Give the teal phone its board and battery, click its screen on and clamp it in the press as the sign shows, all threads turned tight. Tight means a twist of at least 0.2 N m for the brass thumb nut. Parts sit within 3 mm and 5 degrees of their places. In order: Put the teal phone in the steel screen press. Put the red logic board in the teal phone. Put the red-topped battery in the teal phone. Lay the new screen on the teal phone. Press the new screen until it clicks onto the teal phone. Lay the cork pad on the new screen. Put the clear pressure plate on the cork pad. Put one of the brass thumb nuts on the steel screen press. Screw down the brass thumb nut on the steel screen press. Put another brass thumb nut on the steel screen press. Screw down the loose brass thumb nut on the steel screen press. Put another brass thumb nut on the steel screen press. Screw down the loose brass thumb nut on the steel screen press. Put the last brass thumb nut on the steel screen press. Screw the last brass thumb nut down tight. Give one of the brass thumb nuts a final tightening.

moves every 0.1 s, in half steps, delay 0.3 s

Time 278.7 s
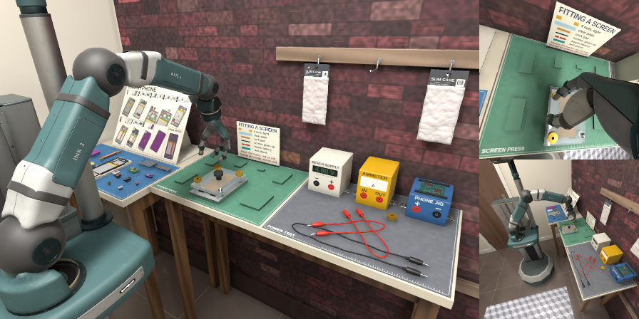C525 R466605499456589489577544547039t516526623i523569625m507592625e426522416

R504518516516410435500t500503499i500498500m500498500
R498518516511418434500t501515497i499492499m499496499
R497522510506448455500t500499500i500501500m500495500
R499528504t500494501
R500528502
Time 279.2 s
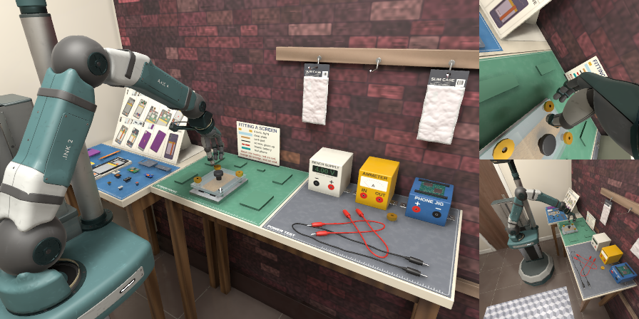C525 R471611501517598491524504597035t515524624i524570625m507578625e421516409

R500522502500500500500
R500514500
R500510500t500506500i500495500m500494500
R500506500t500512500i500489500m500488500
Rt500508500i500492500m500492500
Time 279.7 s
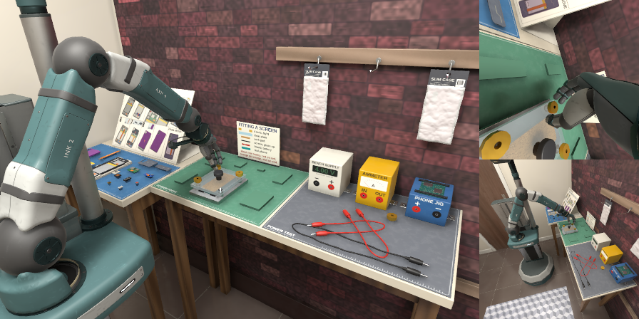C525 R471617502531595497509500600035t515522624i524572625m507572625e421516410

Rt501509498i500497499m500496498
Rt502519493i499493497m499492495
Rt503529487i498487495m499487493
Rt503530486i498486495m499485493
Rt503531486i498484495m499484493
hold
Rt503531486
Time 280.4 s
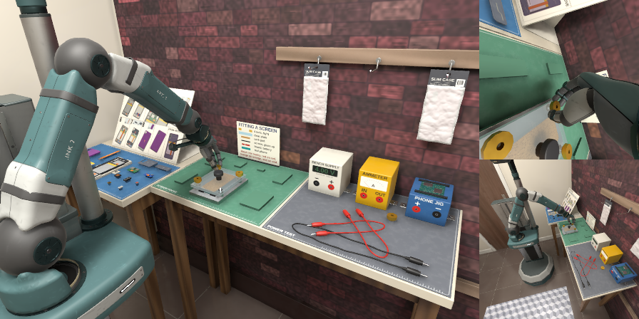C525 R471618502531595497510500600017t516532623i524564624m506564624e422517411

R500498500500502502500
R502498500501510508500t503530487i497486495m500486494
R502498500502518514500
R504498499502522516500t503528488i497487495m500487494
R504498499504522518500t504527489i498488496
R504498499504524518500m500487495
R506498499506524517500
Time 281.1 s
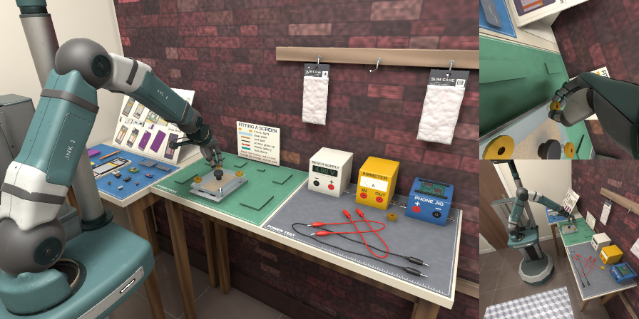C525 R471618503524597496518500598016t514532624i524563625m506564625e422517411

R506498499506524515500
R504498499506522515500
R504498499503516510500t506526490
hold
Rt507525490i498489496m500488495
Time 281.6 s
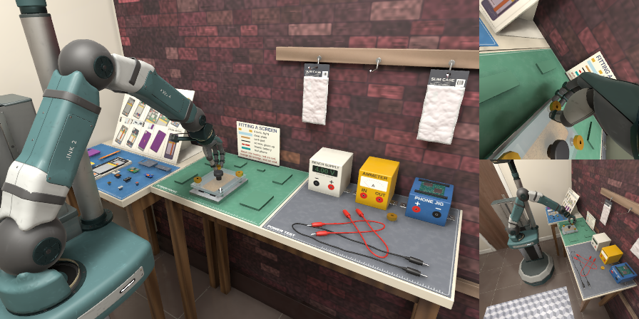C525 R471618503510599496536500593016t513532624i524563625m506564625e423517411

R502498500500500500500
R502498500500502500500
R502498498503510506500
R504498497508520511500
R504498497508524515500
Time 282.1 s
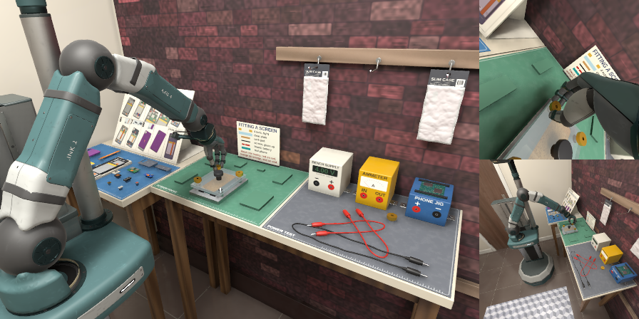C525 R471618503505600497543500590017t513532624i525563624m507564624e423518411

R504498497510524515500
R504498497510526515500
R503498496510526515500
R503498496512524515500
R503500496512522513500t508525490i497489496
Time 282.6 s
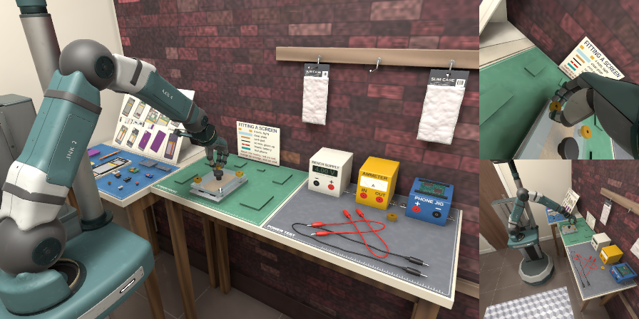C525 R471618503495600504558500582017t513532624i525563624m507564624e424517411

R504500497507514507500
R502498498503506504500
Rt510526489
hold
hold
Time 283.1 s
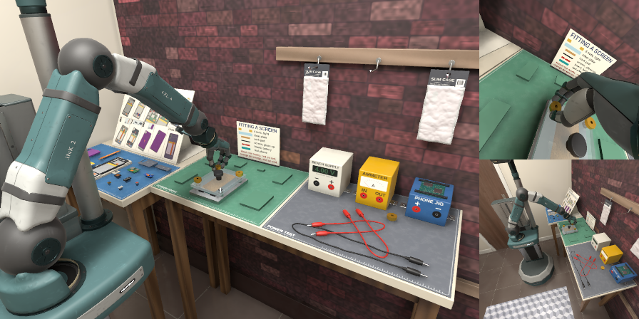C525 R472618502487598514571500571017t512532624i524563625m507564624e424517410

hold
R504498497t510527489i497487495m499487495
hold
hold
Rt507521493i498490497m499490497
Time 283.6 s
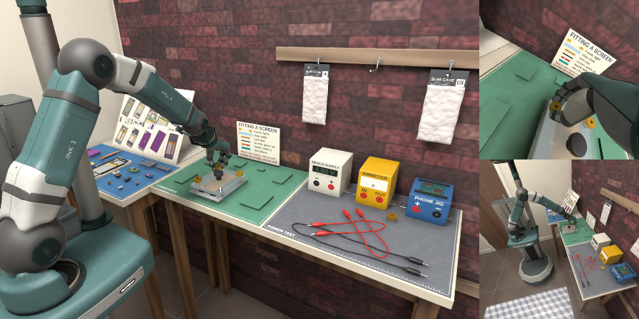C525 R471618502486598514571500571017t513532623i524563625m507564624e424517410

Rt503507498i499497499m500497499
Rt500499500i500501500m500501500
Rt500497500i500503500m500503500
R502498498t500496500i500505500m500505500
Rt501492500i500507500m500507500
Rt501494500i500505500m500503500
Ri500501500
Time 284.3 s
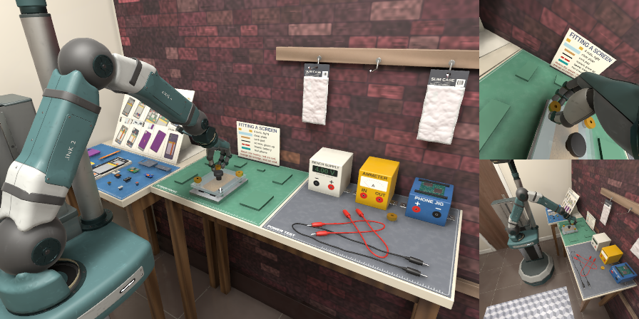C525 R472617502486598514571500570023t513529624i524566625m507567625e424517410

Rt501499500
Rm500500501
R500500500497496496500
R496500503488470483500
R493498505475444467500
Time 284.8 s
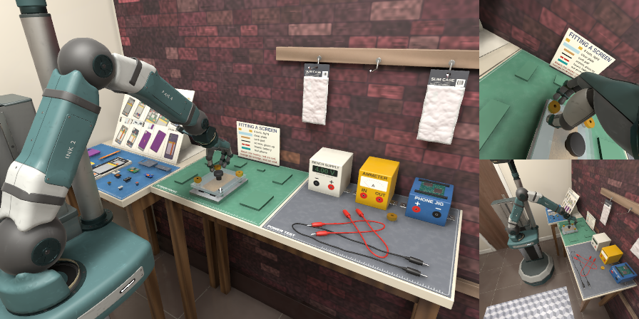C525 R472617502486598514571500570033t515522624i524571625m507571625e424517410

R491498505474428455500
R490500503478430455500
R494500501486456472500
R498500500494484489500t500505501i500496501m500493500
Rt500503500i499499500m500498499
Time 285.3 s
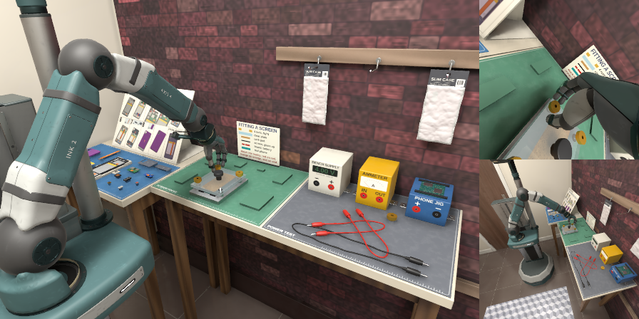C525 R472617502509600497538499593033t515522624i524571625m507571626e423517411

Rt501514497i499494499m499493498
R498500500500500500500t500505500i500494500m500495500
Ri500496501m500496501
Rt501505499i499498499m500498499
Rt502520493i498492497m499492496
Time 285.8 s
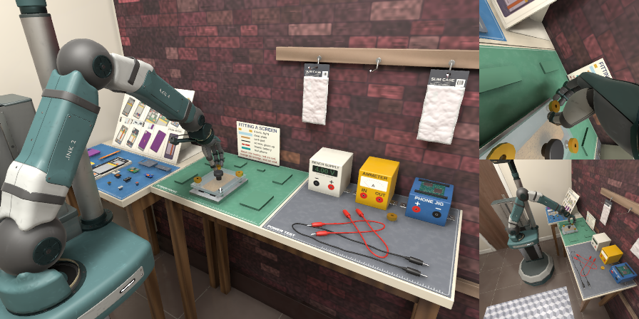C525 R472617502519598495525500597021t515530623i524567625m506566625e422517411

Rt504531486i498486494m499486492
Ri498485495
Rt505531486i498482494m500483493
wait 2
R498498500500502502500m499484493
R500498500501508506500t504530487i497484495m499485494
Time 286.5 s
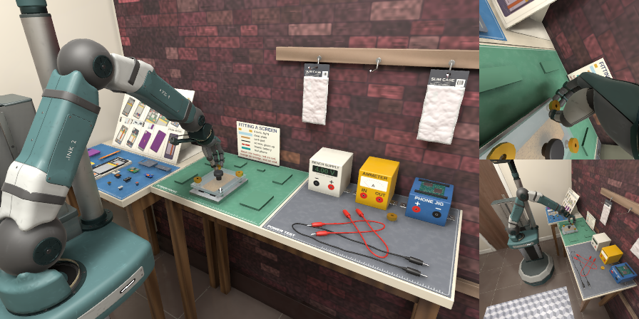C525 R472617502519598495525500597017t515533623i524565625m507564625e422517411

R500500500504516512500
R502498500506520513500t504528488m499487494
R502498500506520513500t505527488i498485495
R502498500506520513500t506526489i498486495
R502498500506522513500m500488495
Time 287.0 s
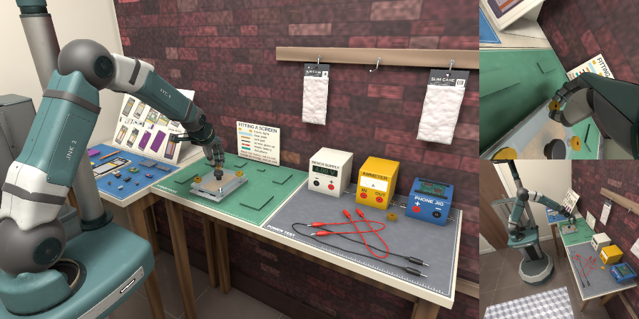C525 R472617502513599496532500595017t514532623i524565625m506563625e423517411

R502498500506522513500t507526490i498487496
R504498497508522513500
R504500497508522513500
R504500497508522513500t509525490
R502500498510522513500t510524490i497488496
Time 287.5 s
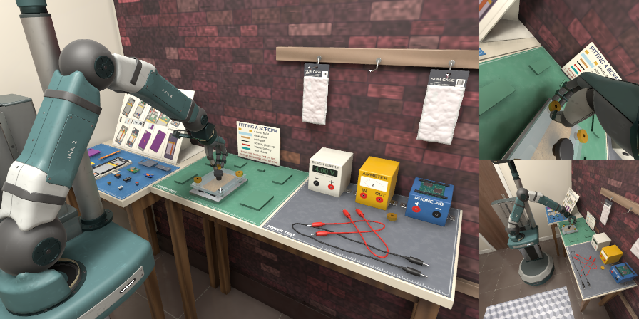C525 R472617502499600500551500586016t511532623i525564625m506563625e423517411

R502500498510520511500t510524491m499489495
R504500497505512507500i497489496
R502500498503506504500
Rt510525490i497488496m500488495
hold
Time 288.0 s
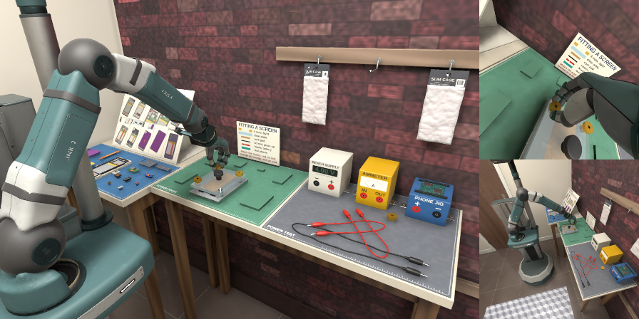C525 R472617502491599508564500577016t512532623i524564625m506564625e423517410

Rt510526489i498487496m500487495
hold
R504500497
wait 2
Rt508519493i497490496m500490496
Rt503507498i499497499m500497499
Rt500499500i500501500m500501500
Rt500497500i500503500m500503500
Rt500496500i500505500m500505500
Rt501492500i500506500m500507500
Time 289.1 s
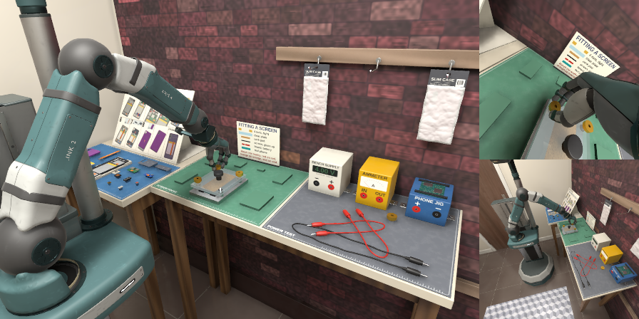C525 R472617502490599509565500576018t513531623i524564625m506565625e424517410

Rt502493500i500504500m500504500
Rt502496501
Ri499500500
hold
R500498500
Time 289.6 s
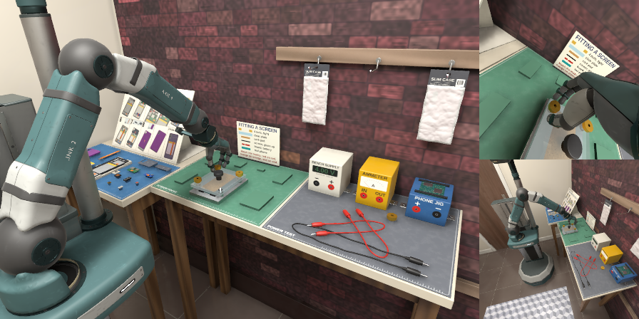C525 R472618502490599509565500576033t514523624i525571625m506571625e424517410

R498482498505496495500m500500501
R498466498511494489500
R497466496516490482500
R496476497519488475500
R496480497523488473500
R496480497522488471500
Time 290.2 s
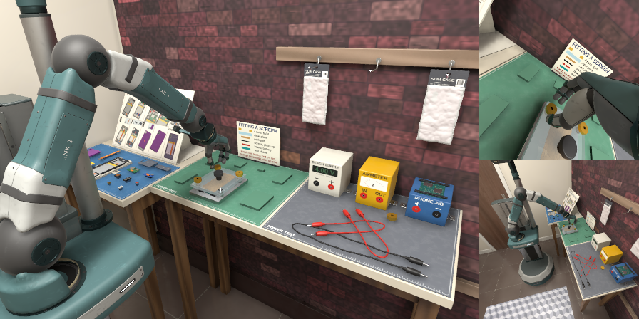C525 R472613502495599513563493578034t515522624i524571625m506572626e422515408

R496482497520488471500
R496484497519490473500
R496490499512494484500
R498496500
R500500500502500500500
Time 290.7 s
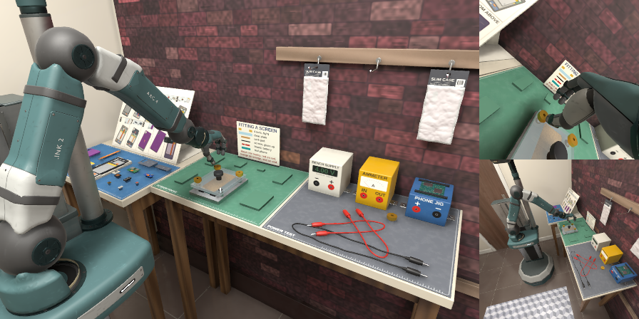C525 R472607502519592534547461579034t515522624i524571625m506571626e419511402

hold
R500500500500500500500
B501500500
R500500500 B510500500
B525500500
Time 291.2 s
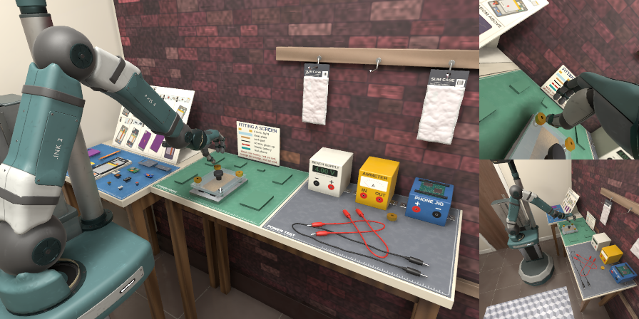C525 R472607502521591536545458579034t515522624i524571625m506571626e418511402

B539500500
B545500500
B542500500
B530500500
hold
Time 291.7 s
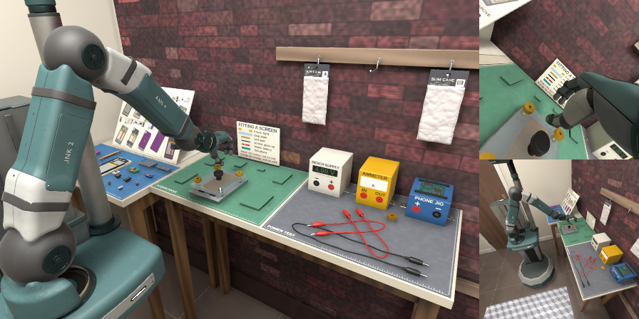C525 R481607495521591536545458579034t515522624i524571625m506571626e426511397

hold
hold
hold
hold
hold
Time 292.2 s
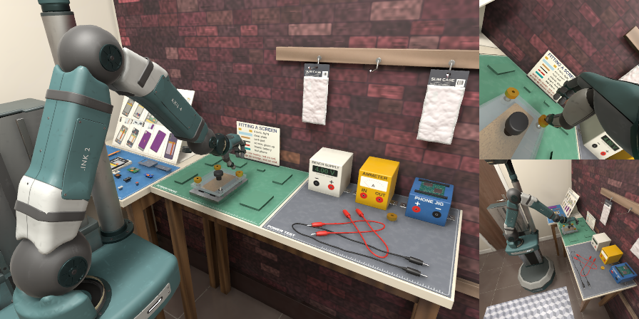C525 R489607490521591536545458579034t515522624i524571625m506571626e436511390

hold
R504500497t500499500i500501500m500501500
R526498484500506500500t500497500i500503500m500503500
R553496471500512500500
R575494458500516500500
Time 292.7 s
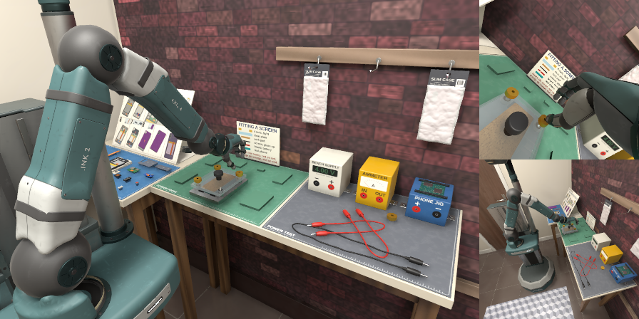C525 R489607490521591536545458579034t515522624i524571625m506571626e436511390

R586494450500518500500
R594494445502520500500
R598494445502520498500
R598496445502520498500
R597498443500520498500
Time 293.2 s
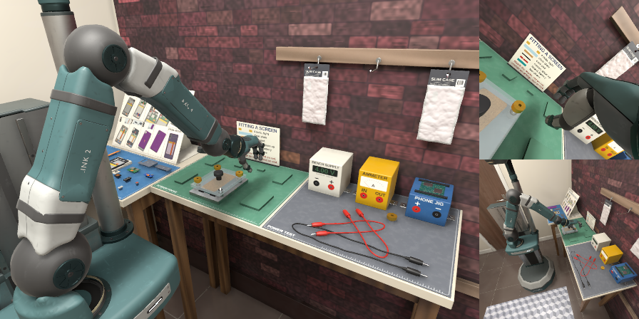C525 R508606479526591533556458571039t515520624i524574625m506574626e441511387

R597498443502520498500
R596498445502520498500
R592498447502518498500
R588500448500518498500
R590500446500518500500
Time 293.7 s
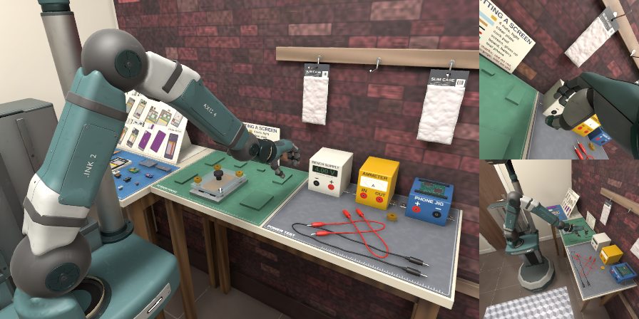C525 R533605465532590530567456560039t515520624i524574625m506574626e449514385

R591502443503520504500
R595502443503522508500
R595502441504524514500
R591504441505524520500
R585504442507526523500
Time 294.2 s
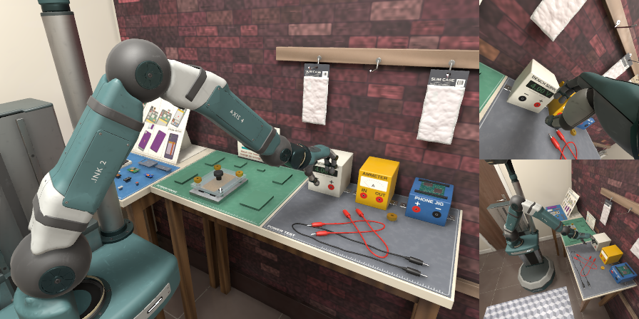C525 R554605453535590526576457548039t515520624i524574625m506574626e456517383

R578504447507526523500
R570504450507524525500
R563506455508524527500
R559506458508524527500
R559508458507526525500
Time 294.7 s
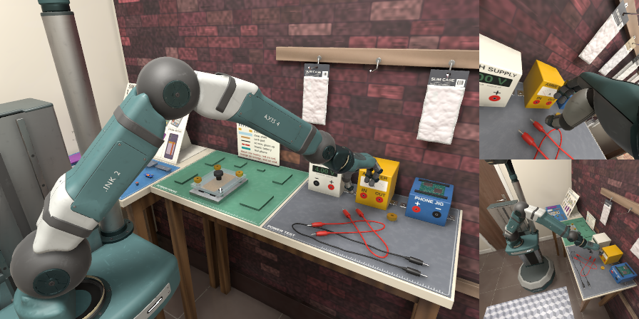C525 R576606440522595524592472528039t515520624i524574625m506574626e467524381

R555512460509526523500
R550524469509524521500
R542536482510522517500
R528544498511518511500
R513542508510512503500
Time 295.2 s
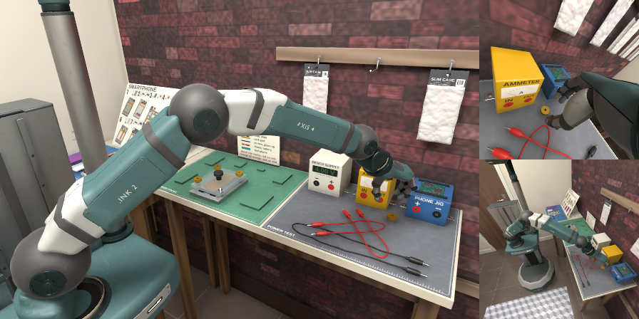C525 R591610429504596528600496502039t515520624i524574625m506574626e481537380

R503526508
R500512502
R500500500
hold
hold
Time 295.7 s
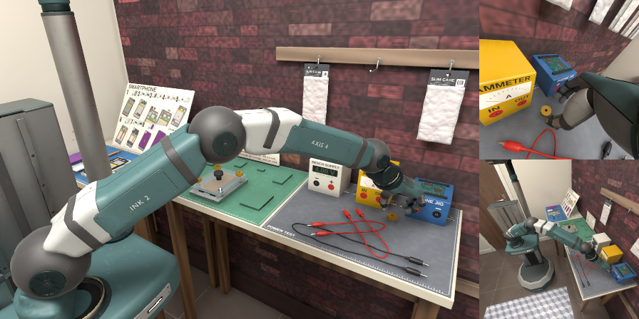C525 R595618430502594534600500493039t515520624i524574625m506574626e485544381

hold
R498500500
hold
R498498502
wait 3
R501518506
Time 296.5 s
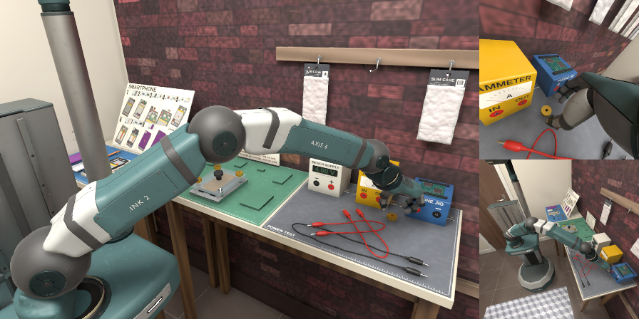C525 R595618431502594534600500493039t515520624i524574625m506574626e485544381

R504534512500498500500
R504538512
R501528510500498500500
R497518508496494499500
R493514507492490499500t500505500i500495500m500495500
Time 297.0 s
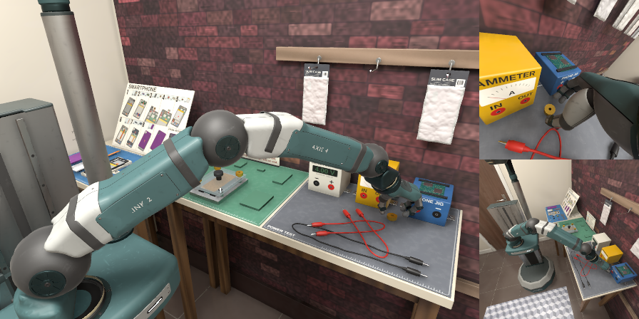C525 R595623432502594534600500494039t515520624i524574625m506574626e486546382

R489508506486484500500
R484502504482478500500t500501500i500499500m500498500
R484502504480474499500t500505499i500499500m500497499
R486502504477470497500t501509498i500497499m500495498
R488502504477470495500t501511498i499495499m500494498
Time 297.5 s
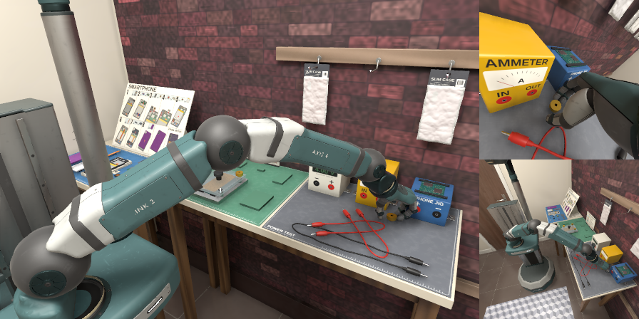C525 R593626434499597526600500505032t515524625i524570625m507571626e487549384

R490500503479470495500
R492498503479470495500t499494501i500501501m500502501
R492498501481472496500t499491502
R494500501488482498500t499491502i501501501m500502502
Rt500495501m500501501
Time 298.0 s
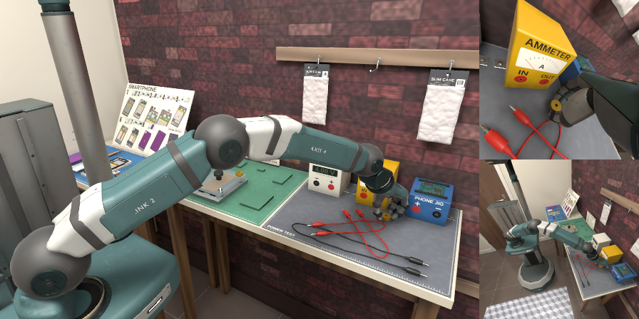C525 R590627434499600506595499532022t516530623i523568625m507567624e487549385

hold
hold
Rt500506500i500493500m500494500
hold
Rt500507499i500493499m500493499
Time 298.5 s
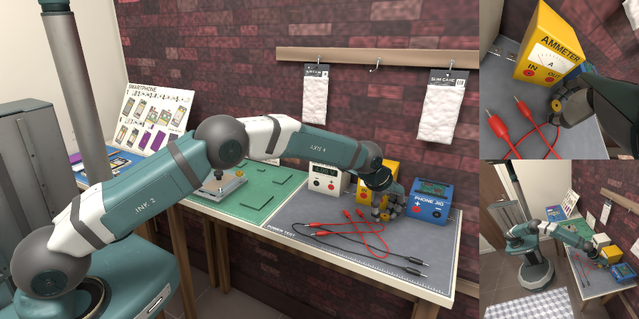C525 R590627434500600500592500539030t515524625i524569626m507570626e487549386

Rt500502499m500498499
Rt501506499i499495499m500497499
Rt501510498i499494499m500495498
Rt501512497i499494498m500494498
Rt501512497i499493498
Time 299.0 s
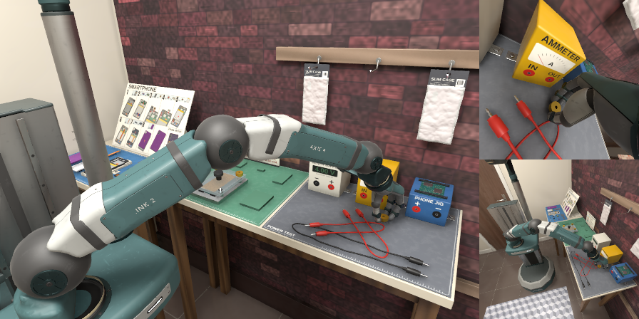C525 R590627434500600500592500539021t515528625i525563626m507564626e487549386

Rm499494498
hold
hold
R493470495
R487440492
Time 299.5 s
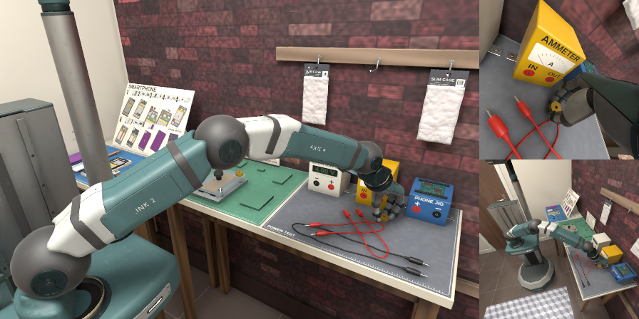C525 R590627434500600500592500539018t514529625i525562626m506563625e487549386

R477418491502500498500
R469418494503500494500
R444432505506496485500
R421450515509492477500
R406472523512490472500
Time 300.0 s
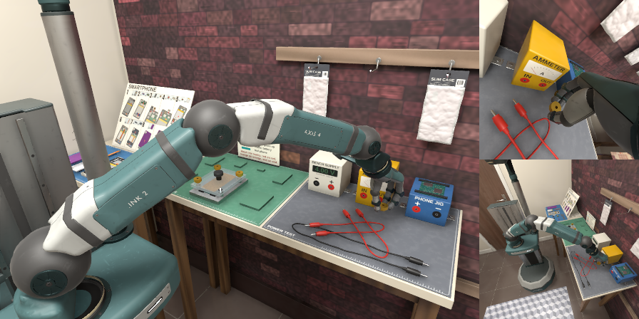C525 R586615432501600501592499539018t514529625i525562626m506563625e483542384

R400488525516490470500
R393498530514488472500
R389498533513486476500
R390498535510486483500
R390500537509484489500
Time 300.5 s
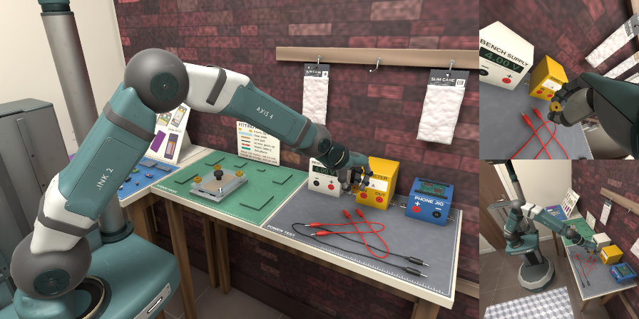C525 R566605437524596513586473544018t514529625i525562626m506563625e464520380

R390500537505484493500
R392500539502482498500
R392502539499482504500
R392502539497482506500
R392502539493480509500
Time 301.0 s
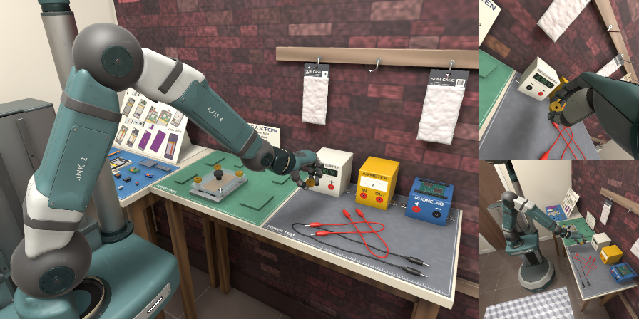C525 R538604446534591524574458553018t514529625i525562626m506563625e448511377

R392502541489480511500
R393502543488478514500
R393504543484478516500
R393504543480478519500
R397504542476478519500
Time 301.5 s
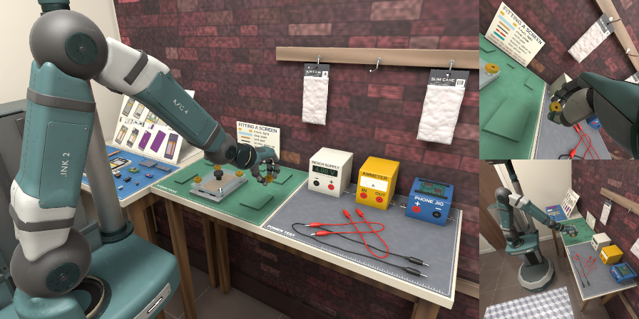C525 R510605455524594524566466567018t514529625i525561626m506562625e436506375

R404508539476478519500
R418514535476482517500
R445524525480488515500
R470532516483494512500
R487524508
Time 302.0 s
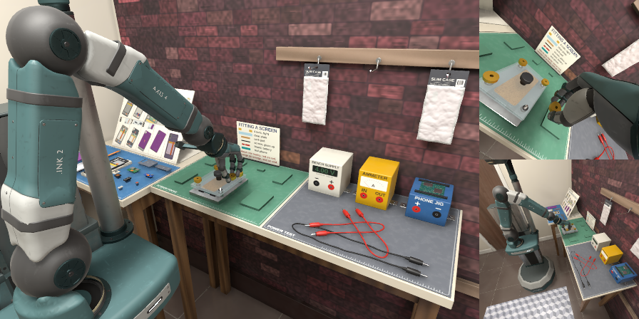C525 R484607464507599509555488583018t514529625i525561626m506562625e429504374

R495510505
hold
hold
R493506509500498500500
R488514514500496500500
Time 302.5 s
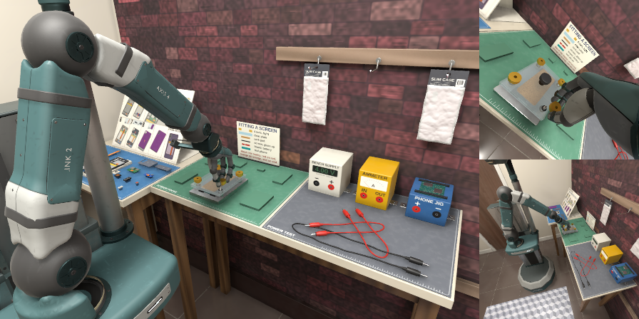C525 R478612466500600500552500586018t514529625i525561626m506563625e430506379

R489518511500496500500
R495516505
R498514502t500512497i498493498m500495498
R500514500
hold
